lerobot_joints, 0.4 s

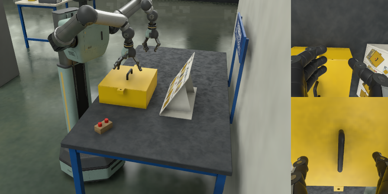R joints 126 10 -105 115 -63 29 -10, 391 33 194, -3 5 -100, -88 -47 0, 126, tips 0 -73 146, 23 95 136, 0 73 147, -23 98 133. L joints 153 58 -130 132 -82 32 -6, 385 301 243, 1 -1 -100, 95 32 0, 41, tips 0 26 145, 23 -33 146, 0 -32 147, -23 -33 147. Torso joints 668. Base. Camera 1415 -1260 912, -49 72 -49, 82 57 1
{"right_j1.pos": 125.9, "right_j2.pos": 10.0, "right_j3.pos": -105.3, "right_j4.pos": 115.2, "right_j5.pos": -62.5, "right_j6.pos": 28.9, "right_j7.pos": -9.5, "right_grip.pos": 100, "right_thumb_x.pos": 0.0, "right_thumb_y.pos": -73.3, "right_thumb_z.pos": 146.0, "right_index_x.pos": 23.0, "right_index_y.pos": 94.7, "right_index_z.pos": 135.6, "right_middle_x.pos": 0.0, "right_middle_y.pos": 72.7, "right_middle_z.pos": 146.8, "right_ring_x.pos": -23.0, "right_ring_y.pos": 98.0, "right_ring_z.pos": 132.9, "left_j1.pos": 152.9, "left_j2.pos": 57.8, "left_j3.pos": -130.2, "left_j4.pos": 132.0, "left_j5.pos": -81.8, "left_j6.pos": 32.5, "left_j7.pos": -5.7, "left_grip.pos": 32, "left_thumb_x.pos": 0.0, "left_thumb_y.pos": 26.3, "left_thumb_z.pos": 144.6, "left_index_x.pos": 23.0, "left_index_y.pos": -32.7, "left_index_z.pos": 146.4, "left_middle_x.pos": 0.0, "left_middle_y.pos": -32.3, "left_middle_z.pos": 146.7, "left_ring_x.pos": -23.0, "left_ring_y.pos": -32.5, "left_ring_z.pos": 146.6, "t1.pos": 667.7, "forward.pos": 0.0, "left.pos": 0.0, "turn_left.pos": 0.0}

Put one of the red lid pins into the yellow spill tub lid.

{"right_j1.pos": 126.3, "right_j2.pos": 11.5, "right_j3.pos": -106.2, "right_j4.pos": 116.0, "right_j5.pos": -62.3, "right_j6.pos": 28.8, "right_j7.pos": -9.8, "right_grip.pos": 96, "right_thumb_x.pos": 0.0, "right_thumb_y.pos": -68.7, "right_thumb_z.pos": 145.3, "right_index_x.pos": 23.0, "right_index_y.pos": 102.0, "right_index_z.pos": 129.6, "right_middle_x.pos": 0.0, "right_middle_y.pos": 66.6, "right_middle_z.pos": 146.6, "right_ring_x.pos": -23.0, "right_ring_y.pos": 101.9, "right_ring_z.pos": 130.0, "left_j1.pos": 152.9, "left_j2.pos": 57.8, "left_j3.pos": -130.1, "left_j4.pos": 132.0, "left_j5.pos": -81.8, "left_j6.pos": 32.5, "left_j7.pos": -5.6, "left_grip.pos": 33, "left_thumb_x.pos": 0.0, "left_thumb_y.pos": 26.4, "left_thumb_z.pos": 144.5, "left_index_x.pos": 23.0, "left_index_y.pos": -32.8, "left_index_z.pos": 146.3, "left_middle_x.pos": 0.0, "left_middle_y.pos": -32.5, "left_middle_z.pos": 146.8, "left_ring_x.pos": -23.0, "left_ring_y.pos": -32.9, "left_ring_z.pos": 146.7, "t1.pos": 667.5, "forward.pos": 0.0, "left.pos": 0.0, "turn_left.pos": 0.0}
